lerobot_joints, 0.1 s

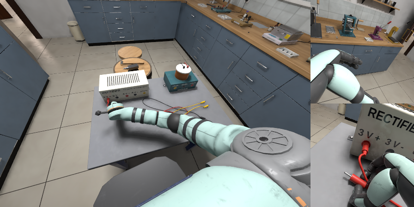R joints 49 7 -52 74 21 -78 120, 556 64 0, 17 40 -90, 93 -37 0, 6, tips 15 26 91, 15 52 92, 5 36 62. L joints 123 103 -75 124 -147 107 -68, 483 362 543, 84 -24 -48, -21 -97 12, 81, tips 13 10 103, 18 -89 104, 3 -89 105. Torso joints 232. Base. Head -23 47. Camera 136 -30 586, 52 -27 -81, -39 -92 6
{"right_j1.pos": 48.8, "right_j2.pos": 7.5, "right_j3.pos": -51.8, "right_j4.pos": 74.3, "right_j5.pos": 21.4, "right_j6.pos": -77.7, "right_j7.pos": 119.6, "right_grip.pos": 7, "right_thumb_x.pos": 14.8, "right_thumb_y.pos": 25.6, "right_thumb_z.pos": 90.6, "right_index_x.pos": 15.1, "right_index_y.pos": 51.5, "right_index_z.pos": 92.2, "right_middle_x.pos": 5.4, "right_middle_y.pos": 36.4, "right_middle_z.pos": 62.2, "left_j1.pos": 122.6, "left_j2.pos": 103.2, "left_j3.pos": -75.2, "left_j4.pos": 123.6, "left_j5.pos": -146.9, "left_j6.pos": 107.4, "left_j7.pos": -68.3, "left_grip.pos": 100, "left_thumb_x.pos": 12.7, "left_thumb_y.pos": 10.3, "left_thumb_z.pos": 103.3, "left_index_x.pos": 17.8, "left_index_y.pos": -89.0, "left_index_z.pos": 104.3, "left_middle_x.pos": 3.4, "left_middle_y.pos": -89.5, "left_middle_z.pos": 105.3, "t1.pos": 231.9, "forward.pos": 0.0, "left.pos": 0.0, "turn_left.pos": 0.0, "pan.pos": -23.2, "tilt.pos": 47.0}

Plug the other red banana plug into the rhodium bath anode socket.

{"right_j1.pos": 48.8, "right_j2.pos": 7.5, "right_j3.pos": -51.8, "right_j4.pos": 74.3, "right_j5.pos": 21.4, "right_j6.pos": -77.7, "right_j7.pos": 119.6, "right_grip.pos": 3, "right_thumb_x.pos": 14.7, "right_thumb_y.pos": 27.1, "right_thumb_z.pos": 90.6, "right_index_x.pos": 15.6, "right_index_y.pos": 45.5, "right_index_z.pos": 92.2, "right_middle_x.pos": 5.5, "right_middle_y.pos": 36.5, "right_middle_z.pos": 61.8, "left_j1.pos": 122.6, "left_j2.pos": 103.2, "left_j3.pos": -75.2, "left_j4.pos": 123.6, "left_j5.pos": -146.9, "left_j6.pos": 107.5, "left_j7.pos": -68.3, "left_grip.pos": 100, "left_thumb_x.pos": 12.7, "left_thumb_y.pos": 10.2, "left_thumb_z.pos": 103.3, "left_index_x.pos": 17.8, "left_index_y.pos": -89.0, "left_index_z.pos": 104.3, "left_middle_x.pos": 3.4, "left_middle_y.pos": -89.4, "left_middle_z.pos": 105.3, "t1.pos": 231.9, "forward.pos": 0.0, "left.pos": -0.1, "turn_left.pos": 0.0, "pan.pos": -23.2, "tilt.pos": 46.9}
